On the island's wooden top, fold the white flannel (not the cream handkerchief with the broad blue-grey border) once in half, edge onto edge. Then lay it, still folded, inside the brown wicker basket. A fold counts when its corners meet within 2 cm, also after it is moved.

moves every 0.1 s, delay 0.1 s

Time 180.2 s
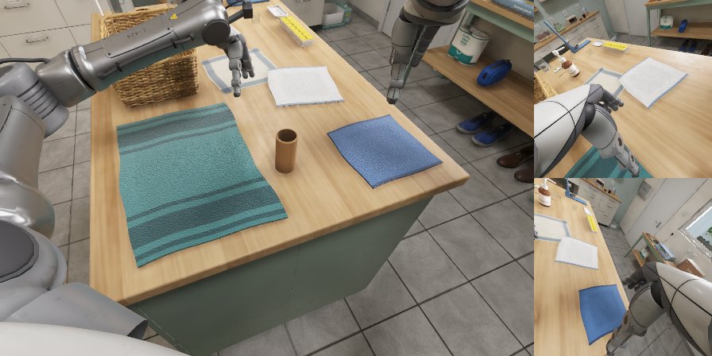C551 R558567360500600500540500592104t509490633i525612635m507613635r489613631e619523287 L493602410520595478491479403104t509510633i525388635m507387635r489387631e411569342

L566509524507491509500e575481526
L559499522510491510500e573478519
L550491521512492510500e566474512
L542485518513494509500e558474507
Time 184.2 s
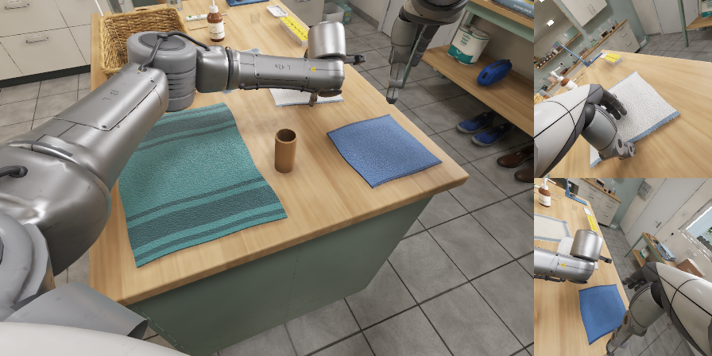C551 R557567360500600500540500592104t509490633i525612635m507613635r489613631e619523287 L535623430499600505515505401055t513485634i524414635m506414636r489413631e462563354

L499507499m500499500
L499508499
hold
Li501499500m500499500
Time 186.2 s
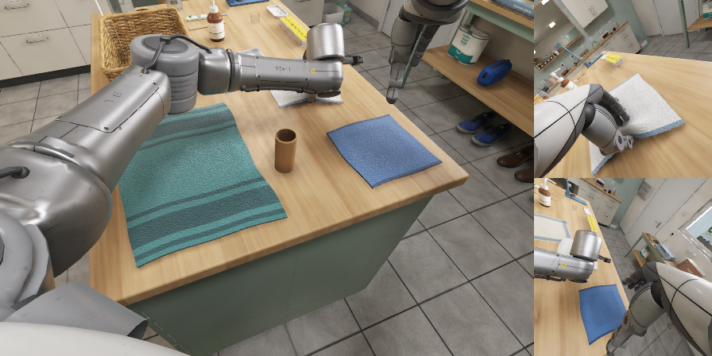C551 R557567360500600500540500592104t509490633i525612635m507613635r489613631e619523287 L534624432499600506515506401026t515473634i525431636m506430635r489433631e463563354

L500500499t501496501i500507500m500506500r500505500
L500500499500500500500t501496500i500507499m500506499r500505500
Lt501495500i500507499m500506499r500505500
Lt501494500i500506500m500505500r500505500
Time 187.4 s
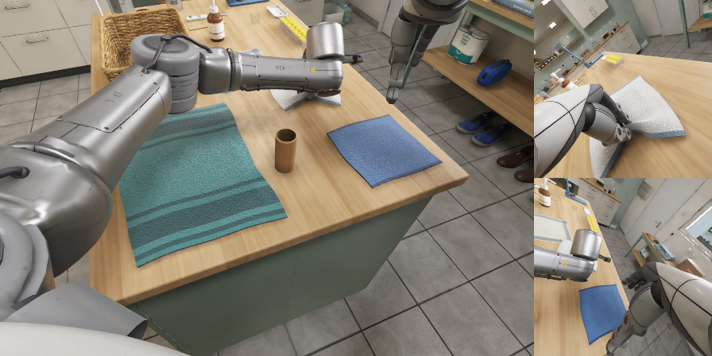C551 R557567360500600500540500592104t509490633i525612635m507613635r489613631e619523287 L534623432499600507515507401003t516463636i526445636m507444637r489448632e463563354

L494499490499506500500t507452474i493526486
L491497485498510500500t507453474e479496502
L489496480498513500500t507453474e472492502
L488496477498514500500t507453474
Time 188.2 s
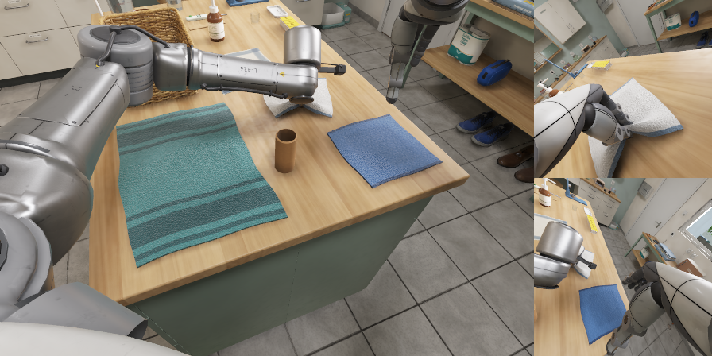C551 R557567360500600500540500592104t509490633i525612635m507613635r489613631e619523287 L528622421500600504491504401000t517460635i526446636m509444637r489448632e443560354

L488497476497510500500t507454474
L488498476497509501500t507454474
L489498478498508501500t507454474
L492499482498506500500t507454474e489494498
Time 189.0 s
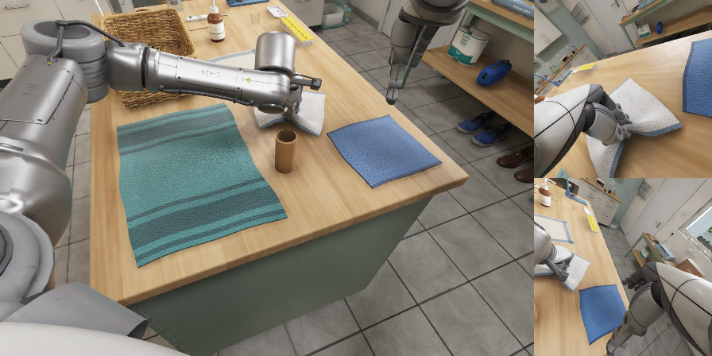C551 R557567360500600500540500592104t509490633i525612635m507613635r489613631e619523287 L520622406500600498468498405000t517460635i526446636m509444637r489448632e428557352

Lt507454474
Lt507454474
Lt507454474
L501498499t507454474
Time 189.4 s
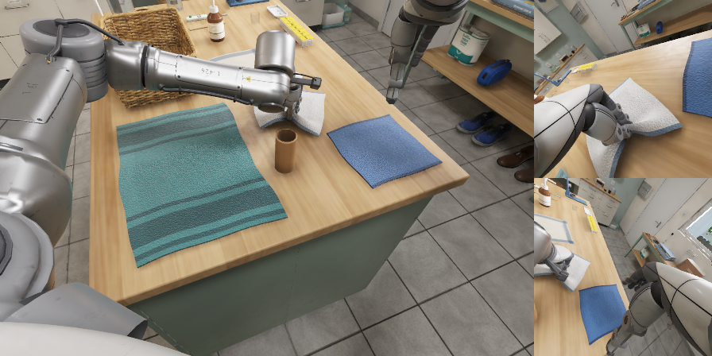C551 R557567360500600500540500592104t509490633i525612635m507613635r489613631e619523287 L520622406500600498468498405000t517460635i526446636m509444637r489448632e428556352

Lt507454474
Lt507454474
Lt507454474
Lt507454474
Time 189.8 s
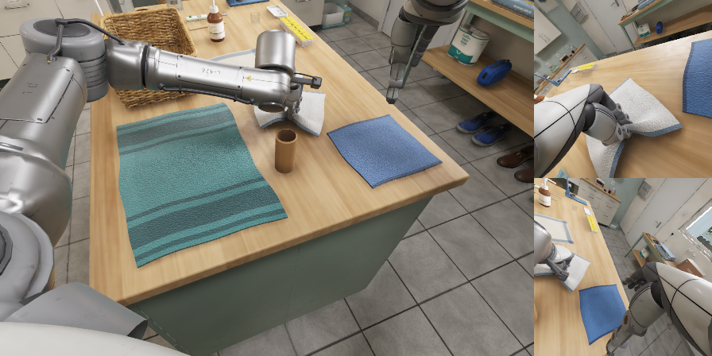C551 R557567360500600500540500592104t509490633i525612635m507613635r489613631e619523287 L520622406500600498468498405000t517460635i526446636m509444637r489448632e428556352

Lt507454474
L500496500501498500500t507454474
L500492501501496500500t507454474
L500485502501492500500t507454474
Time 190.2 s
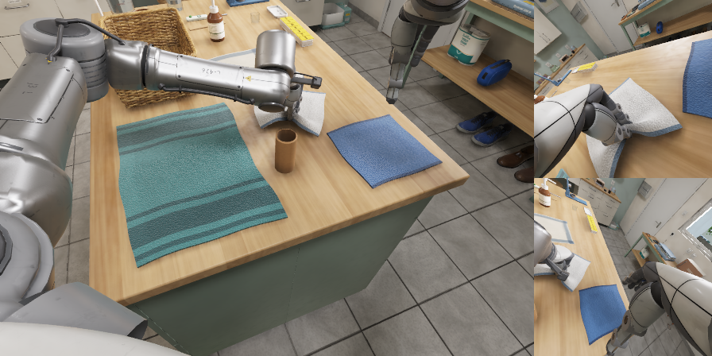C551 R557567360500600500540500592104t509490633i525612635m507613635r489613631e619523287 L520622406500600498469498405000t517460635i526446636m509444637r489448632e428556352

L500480504501490500500t507454474
L500478508499491501500t507454474
L500480513496494501500t507454474
L502482518494496501500t507454474
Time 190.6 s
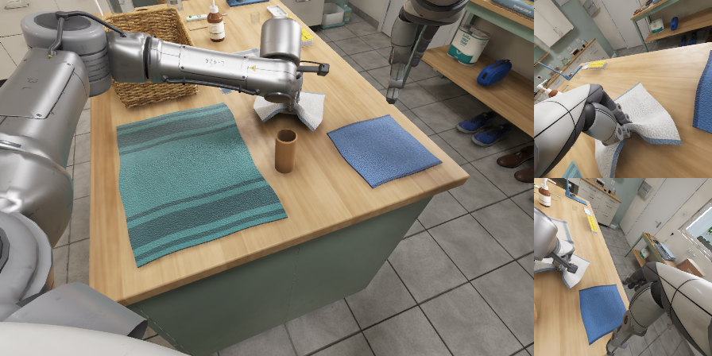C551 R557567360500600500540500592104t509490633i525612635m507613635r489613631e619523287 L520615408500600499481499402000t517460635i526446636m509444637r489448632e431554352

L502486521493497502500t507454474
L503492522490498502500t507454474
L503499524488499502500t507454474
L504505523487500502500t507454474
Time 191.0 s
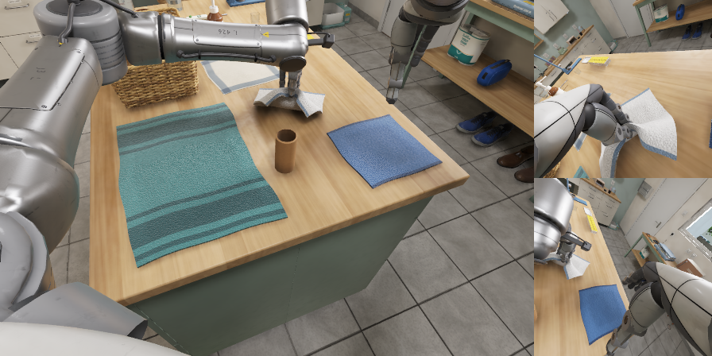C551 R557567360500600500540500592104t509490633i525612635m507613635r489613631e619523287 L520610415498599490485490402000t517460635i526446636m509444637r489448632e438550354

L504510521487500502500t507454474
L503513517488500502500t507454474
L502515512489500502500t507454474
L502511508492500502500t507454474
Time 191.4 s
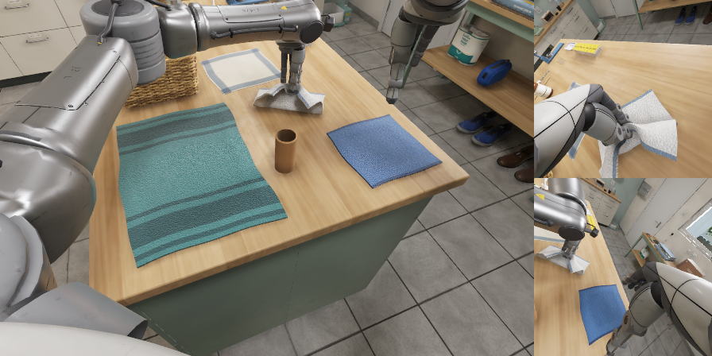C551 R557567360500600500540500592104t509490633i525612635m507613635r489613631e619523287 L522614425496595468486468406000t517461635i526446636m509444637r489448632e453551356

L501507504495500501500t507453474
L500502501498500501500t507453474
Lt507453474
Lt507453474
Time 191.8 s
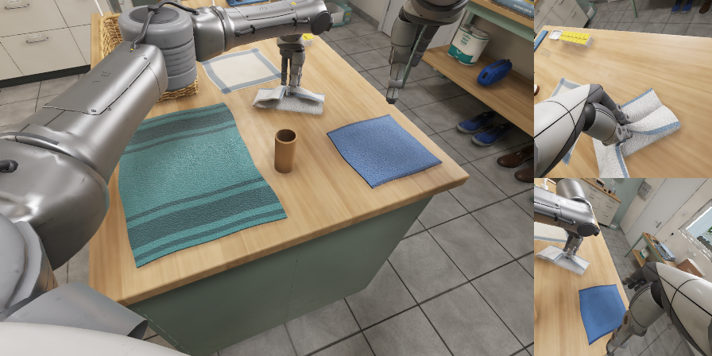C551 R557567360500600500540500592104t509490633i525612635m507613635r489613631e619523287 L522617427494591459487459410000t517461635i526446636m509444637r489448632e463553355

Lt507453474
Lt507453474
Lt507453474
L499499497t507453474
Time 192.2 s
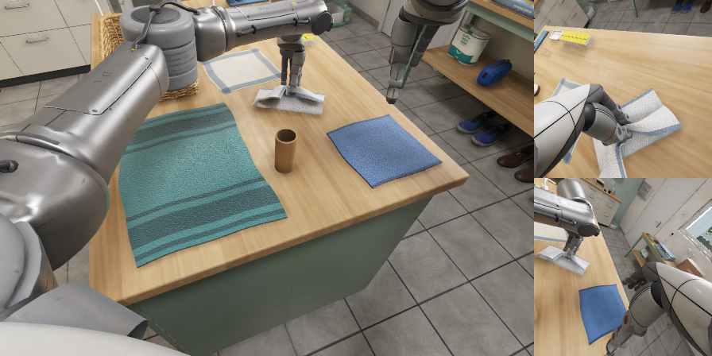C551 R557567360500600500540500592104t509490633i525612635m507613635r489613631e619523287 L522617427494591460487459410000t517461635i526446636m509444637r489448632e464553355

Lt507453474
Lt507453474
L500499498t507453474
Lt507453474
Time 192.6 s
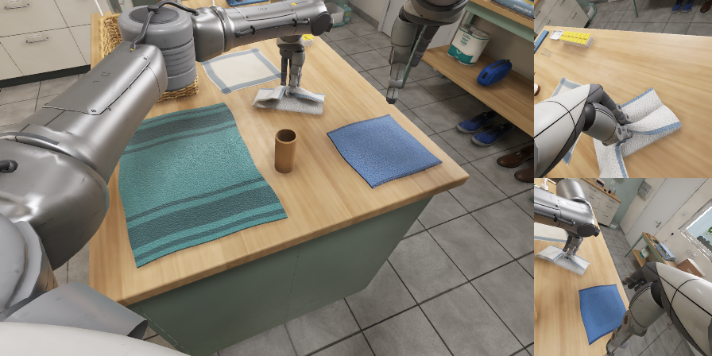C551 R557567360500600500540500592104t509490633i525612635m507613635r489613631e619523287 L522617427494591460487459410000t517461635i526446636m509444637r489448632e463553355

Lt507453474
Lt507453474
Lt507453474
Lt507453474
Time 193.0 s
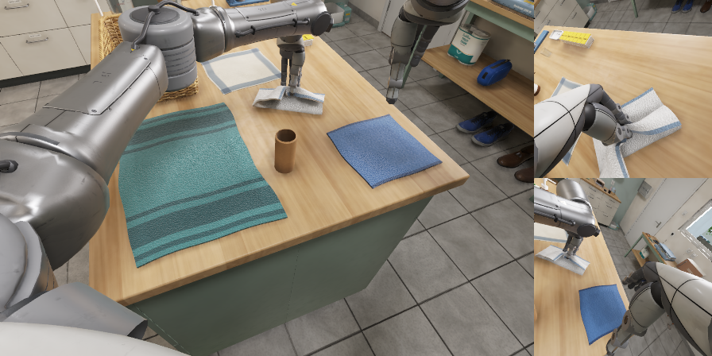C551 R557567360500600500540500592104t509490633i525612635m507613635r489613631e619523287 L522618427494591460487459410000t517461635i526446636m509444637r489448632e463553355

Lt507453474
L500499499501500500500t505458479i494521490m497512493r500497501
L500500500503500499500t500485494i499497500m498492499r499486502
L500500502505500499500t495522500i501466502m498465501r499459502
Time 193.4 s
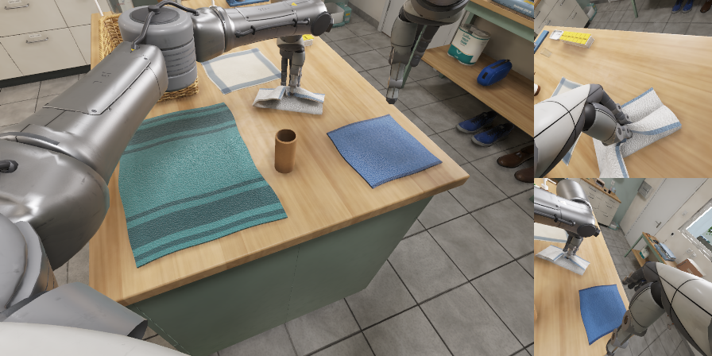C551 R557567360500600500540500592104t509490633i525612635m507613635r489613631e619523287 L522618427494592460487460409000t517460635i526446636m509444637r489448632e463553355

L500500504507500499500t494540499i500456500m500459500r500457499e497500500
L501499505509500499500t493544499i499466498m498471499
L501499505510500499500t497522498i498482497m498485498r501486497
L501498504510500498500r500495499
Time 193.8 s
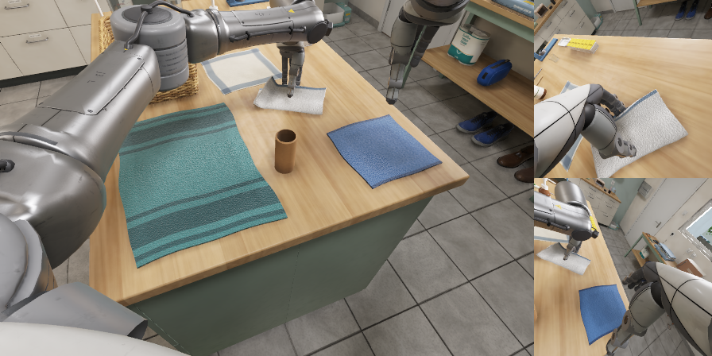C551 R557567360500600500540500592104t509490633i525612635m507613635r489613631e619523287 L522618429495594467486467407063t512487636i526409638m508407637r488406633e460553355

L501498504510500498500i500497500
L500497504510500498500
L500496505510500499500
L501493504510500498500t500499500
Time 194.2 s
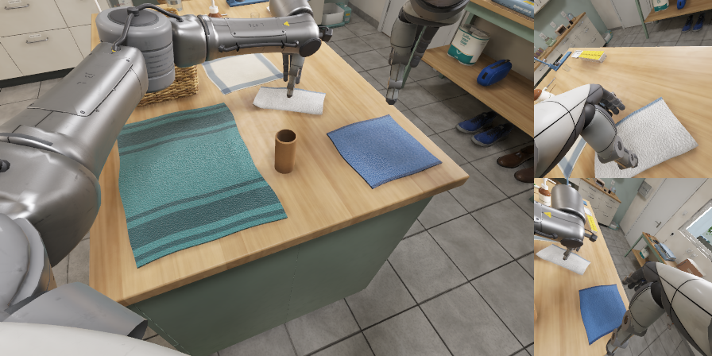C551 R557567360500600500540500592104t509490633i525612635m507613635r489613631e619523287 L523618433497598481486481403086t510500634i525398636m506399636r489398631e454554355

L501490504510500498500
L501489503508500499500
hold
hold
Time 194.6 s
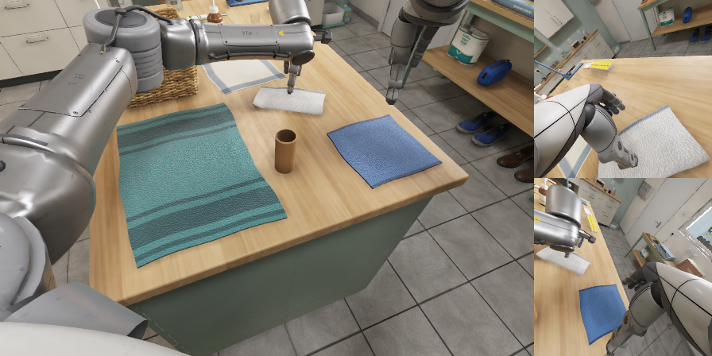C551 R557567360500600500540500592104t509490633i525612635m507613635r489613631e619523287 L523615435499600495486495401085t510500634i525398636m506398636r489398631e450554355

hold
L499500494501500499500
L497501489502501499500e493500501
L495503482504502499500
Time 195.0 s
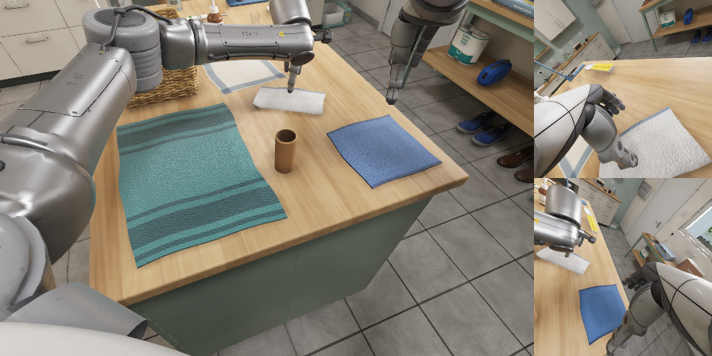C551 R557567360500600500540500592104t509490633i525612635m507613635r489613631e619523287 L523615435499600497486497401085t510500634i525398636m506398636r489398631e449554355

L494505476505502499500
L493506474505502499500
L494505478504501499500
L497509487502501500500
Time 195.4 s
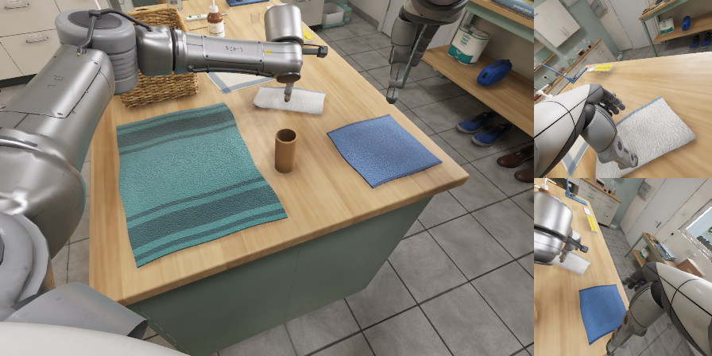C551 R557567360500600500540500592104t509490633i525612635m507613635r489613631e619523287 L521617428501600504483504402085t510500634i525398636m506398636r489398631e439555354

L500512494
L501513498
L501510499
L500507499
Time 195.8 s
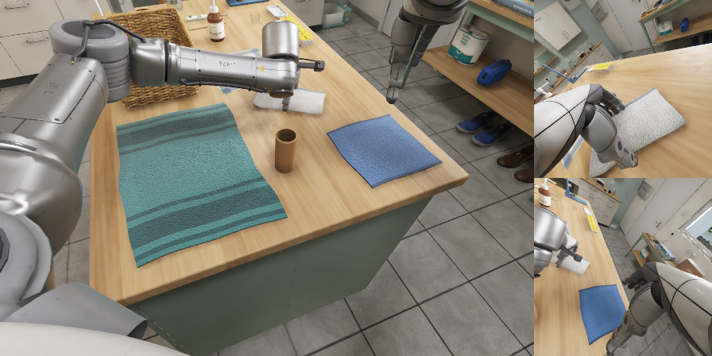C551 R557567360500600500540500592104t509490633i525612635m507613635r489613631e619523287 L520621425501600506482506402085t510500634i525398636m506398636r489398631e437558353

L500504498
L500502498
hold
L500501499500500500500
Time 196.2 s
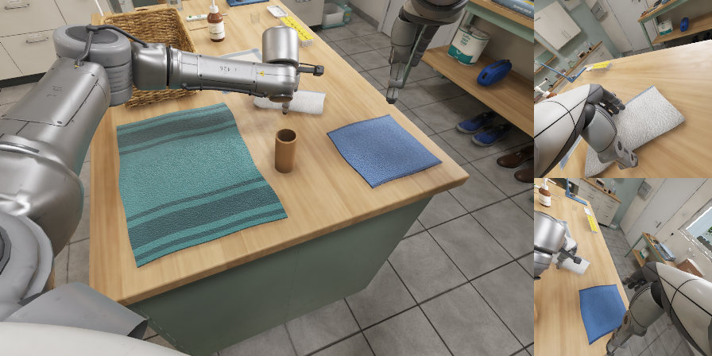C551 R557567360500600500540500592104t509490633i525612635m507613635r489613631e619523287 L520623425501600506482506402086t510500634i525398636m506398635r489398631e437559353

hold
Lt500498500m501502500r500501500
L500500500t501495500i500504500m500505500r500504500
L500500501500500500500t501495500m500505500r500505500
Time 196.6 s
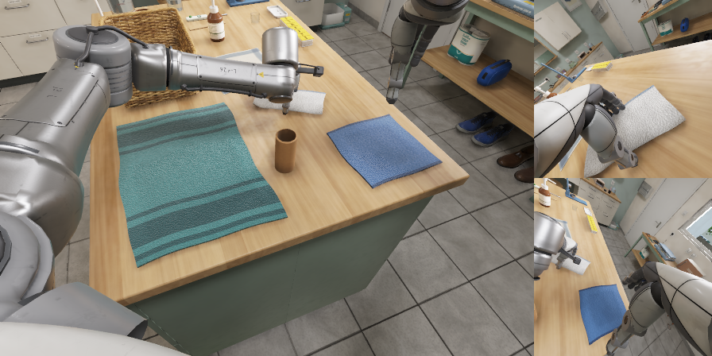C551 R557567360500600500540500592104t509490633i525612635m507613635r489613631e619523287 L520623425501600506482506402085t510499634i525398636m506398635r489398631e437560353

L501500501t501495500i500504500m500505500r500505500
Lt501495500i500504500m500505500r500505500
L500500501500500500500t501495500i500504500m500505500r500505500
L500500501t501495500i500505500m500505500r500505500
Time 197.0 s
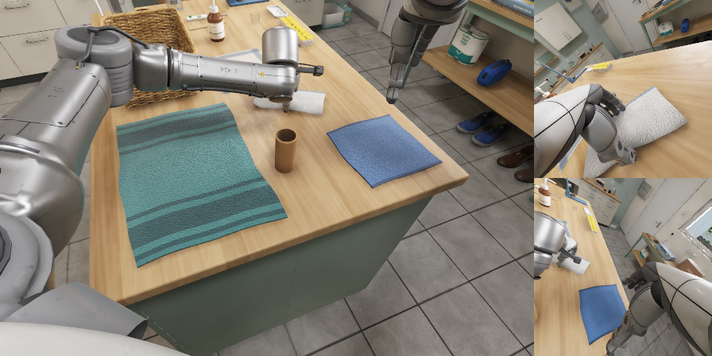C551 R557567360500600500540500592104t509490633i525612635m507613635r489613631e619523287 L520623426501600507482507402075t512493634i525402636m506403635r489405631e437560353

L500500501t501495500i500505500m500505500r500505500
L501499501501500500500t501495500i500505500m500505500r500505500
L501499501t501495500i500505500m500505500r500505500e507499502
L500500501i500505500m500505500r500505500
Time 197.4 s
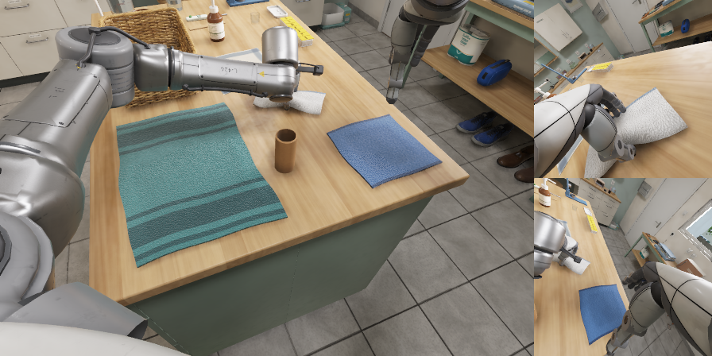C551 R557567360500600500540500592104t509490633i525612635m507613635r489613631e619523287 L520623427502600508482508402064t512487634i525407635m506408635r489411631e437560353

L500499501501500500500t501496500i500505500m500505500r500505500
L500500501i500505500m500505500r500505500
L501499501501500500500t501496500i500505500m500505500r500505500
Li500505500m500505500r500505500
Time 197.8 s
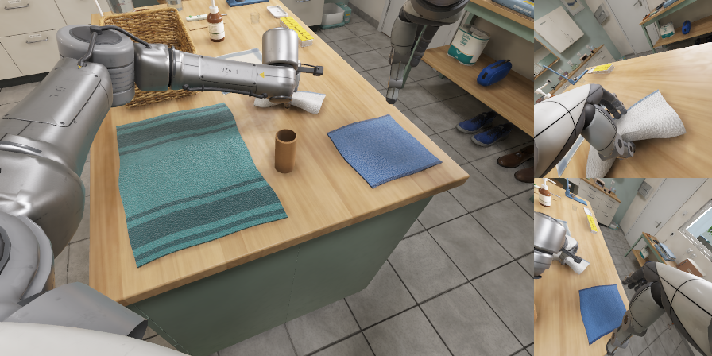C551 R557567360500600500540500592104t509490633i525612635m507613635r489613631e619523287 L521623428502600509482509402055t513483634i525412635m506413635r489417631e438560353

L500499501501500500500t501496500i500505500m500505500r500505500
L500499501502500500500i500505500m500505500r500505500
L500499501t500497500i500505500m500505500r500505500
L501499500502500500500t500497500i500505500m500504500r500505500
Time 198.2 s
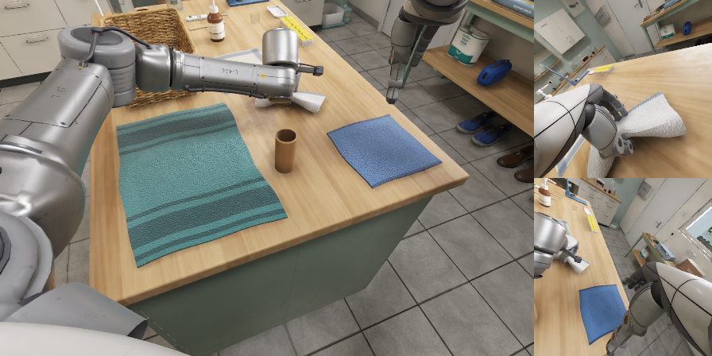C551 R557567360500600500540500592104t509490633i525612635m507613635r489613631e619523287 L521623429502599510482510402046t514480634i525417636m506418635r489423631e438560353

L501499501502500499500t500497500i500506500m500505500r500505500
L501500500502500499500t501497500i500506500m500505500r500505500
L500499501503500499500t501497500i500506499m500504500r500505500
L501499500503500500500t501496500i499506499m500505500r500506500
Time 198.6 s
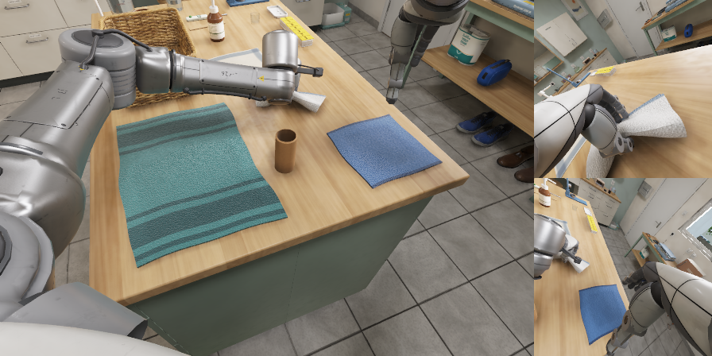C551 R557567360500600500540500592104t509490633i525612635m507613635r489613631e619523287 L521623430503599513482513402037t514477634i525424636m506424635r489430632e438561353

L501500501i499505500m500505500r500506500
L501500501501500500500t501496500m500505500r500506500
L501500502i500504500m500505500r500506500
Lt501495500i500505500m500505500r500506500
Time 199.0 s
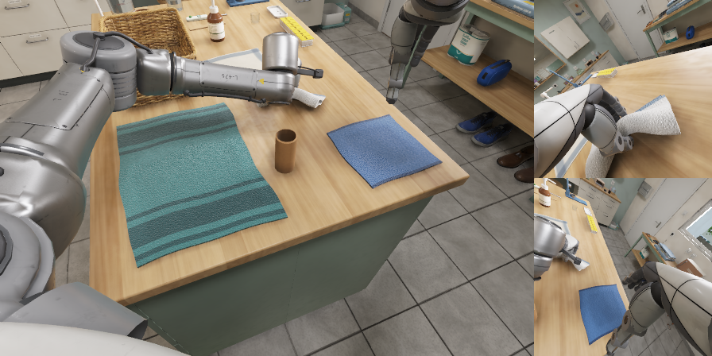C551 R557567360500600500540500592104t509490633i525612635m507613635r489613631e619523287 L521623431503599516482516403028t515474634i525430635m506429635r489438632e438562353

Li500505500m500505500r500506500
Lt501494500i500506500m500505500r500506499
Lt501493500i500507500m500506500r500506499
L500501500t501497500i500507500m500506500
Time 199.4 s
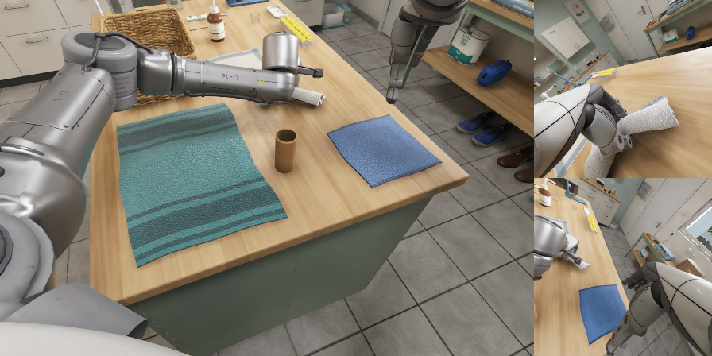C550 R557567360500600500540500592104t509490633i525612635m507613635r489613631e619523287 L521623431503599516482516403023t515473635i525434636m506434636r489445632e438562353

Li500508499m500506499
Li500509499m500507499
Li500509498m500507499
Lm500507499
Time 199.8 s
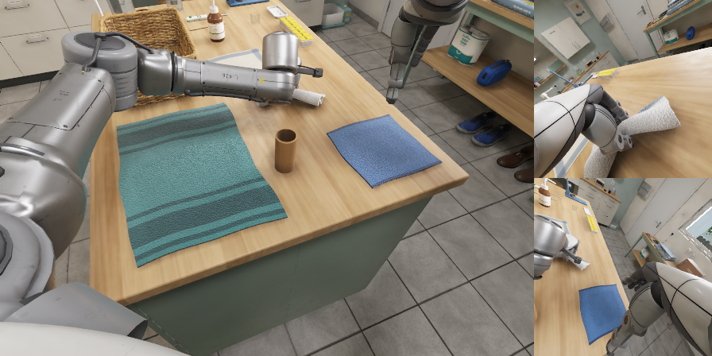C550 R557567360500600500540500592104t509490633i525612635m507613635r489613631e619523287 L521623432503599516482516403019t514475635i526441637m507440636r489448631e438562353

Lt502489498i498506498m500503498
Lt503472492i496513495m499506496
Lt505457484i494521490m499510494
Lt507451478i493525487m499513493
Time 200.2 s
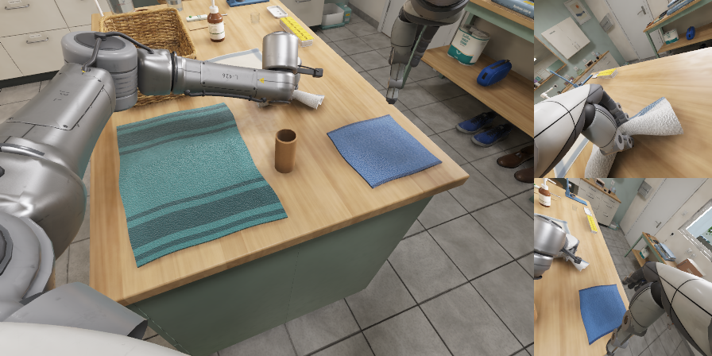C550 R557567360500600500540500592104t509490633i525612635m507613635r489613631e619523287 L521623432503599516482516403013t515473635i525446636m507443635r489449631e438562354

Lt506455479
Lt506455479r500507497
Lt506455479i493524487m499512494
Lt506455479i492525487m499513494
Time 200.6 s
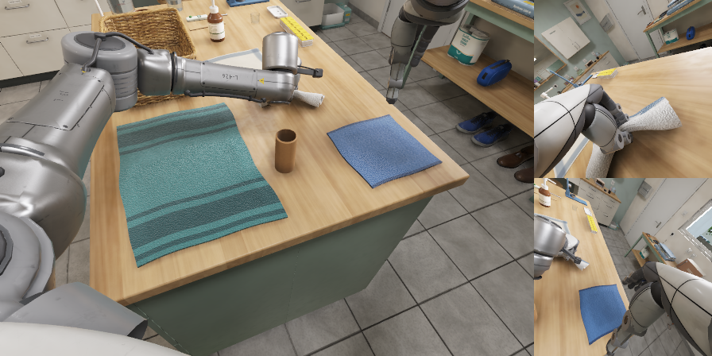C550 R557567360500600500540500592104t509490633i525612635m507613635r489613631e619523287 L521623432503599516482517403007t515469634i525447635m506445634r489446632e438562353

Lt506454478
Lt506454479m499513494
Lt506453478m498513494r501507497
Lt506453478
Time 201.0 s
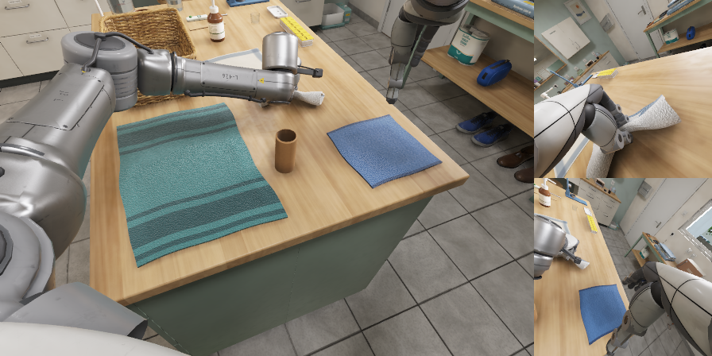C550 R557567360500600500540500592104t509490633i525612635m507613635r489613631e619523287 L521623432503599516483517403006t515469634i525448635m507446635r488447632e438562353

Lt507453478m497513494
Lt507452478
L501498498t507452478
L501491498t507452477m496513493
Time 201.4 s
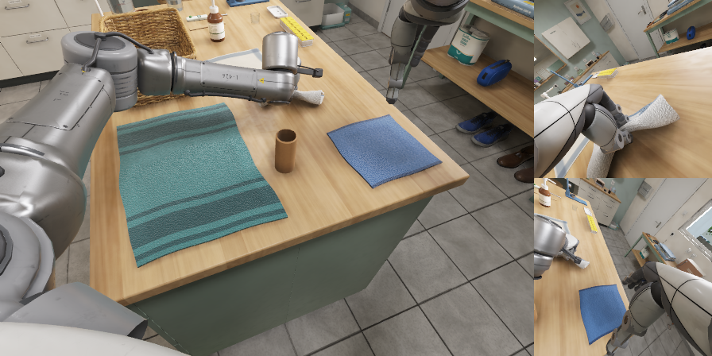C550 R557567360500600500540500592104t509490633i525612635m507613635r489613631e619523287 L521623432503599516483517403005t515469634i525449635m509446635r489447632e438562353

L501482499t507452477m496514493
L499472499t507453477
L494465499501497500500t507453477e498480502
L488461500501491499500t507453477
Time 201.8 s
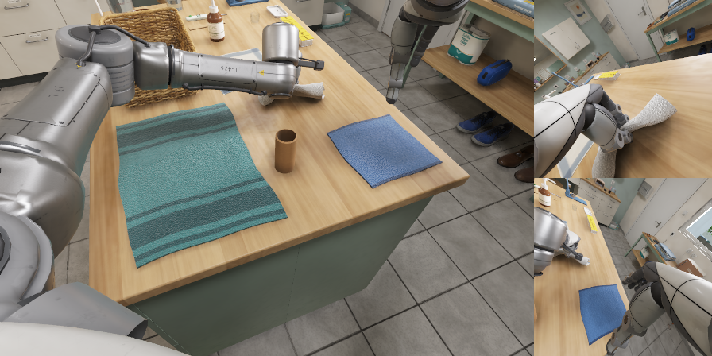C551 R557567360500600500540500592104t509490633i525612635m507613635r489613631e619523287 L521617431503599516482516403005t515468634i525448635m508446635r489447632e437559353

L484458501502486498500t507453477
L479455502503482497500t507453477
L476454503503481497500t507453477
L473455503503480497500t507453477r500507496e497480499
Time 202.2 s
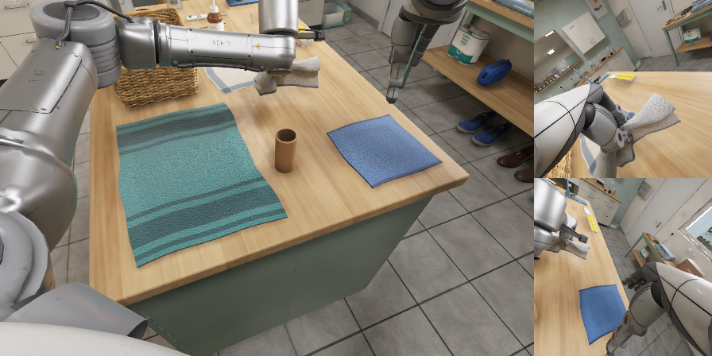C551 R557566360500600500540500592104t509490633i525612635m507613635r489613631e619523287 L516603432503598519496519402005t515468634i525448635m508446635r489447632e434550353

L471457503503480497500t507453477
L469461503503480498500t506453477
L466468504502480498500t506453477
L463474505503479497500t506453477
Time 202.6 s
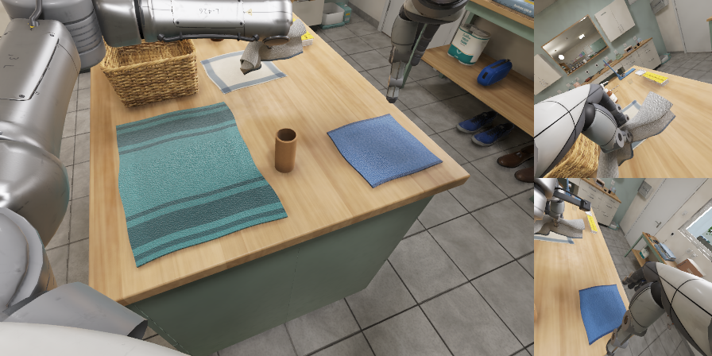C551 R557566360500600500540500592104t509490633i525612635m507613635r489613631e619523287 L503583434501597524527523407005t516467634i526448635m508446636r489448632e431543352

L460480506503479497500t506453477e494494498
L457486507503480498500t506453477e494494498
L454491507503480498500t506454477
L451497507503480498500t506454477
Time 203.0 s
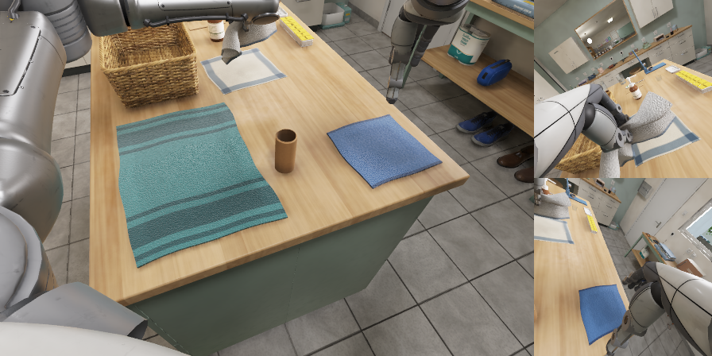C551 R557567360500600500540500592104t509490633i525612635m507613635r489613631e619523287 L486575437498596528553524419004t516467634i526448635m508445636r489448632e427540351

L449499507503480497500t506454478
L449500507503480497500t506454478e491502497
L448501507503480498500t506454478e492502497
L449501508503480498500t506454478e495502498
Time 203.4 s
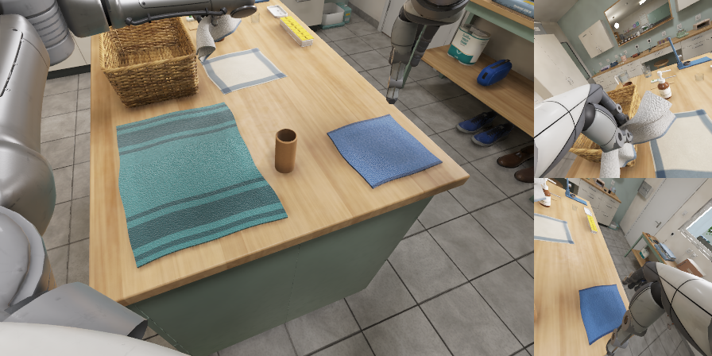C551 R557567360500600500540500592104t509490633i525612635m507613635r489613631e619523287 L466575441494595530575524438004t516467634i526448635m508445636r489448632e421540349

L449501508503480498500t506454478
L449500508504480497500t506454478
L449500507504479497500t506454477m497516491
L448501507503479498500t506454477
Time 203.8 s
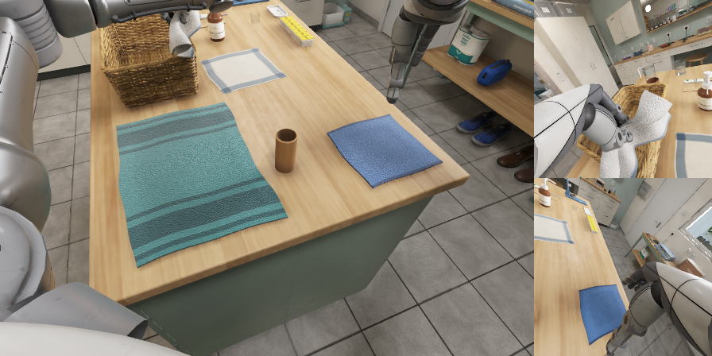C551 R558566360500600500540500592104t509490633i525612635m507613635r489613631e619523287 L444576445489594532589523462004t516466634i526448635m508445636r489448632e417541348

L450501507503480498500t506454477e507505503
L450501507503480498500t506454477e509503503
L451500507504481498500t506454477
L454500507503482498500t506454477
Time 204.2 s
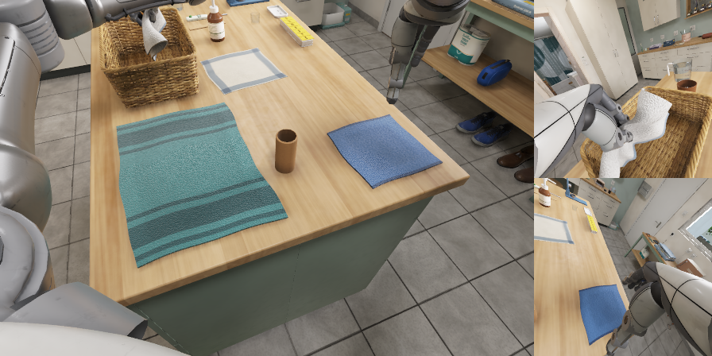C551 R558567360500600500540500592104t509490633i525612635m507613635r489613631e619523287 L425577448485593532597521486004t516466634i526448635m508445636r489448632e418542348

L463500505503485498500t506454477
L476499503502490499500t506454477
L487498501502494500500t506454477
Lt506454477
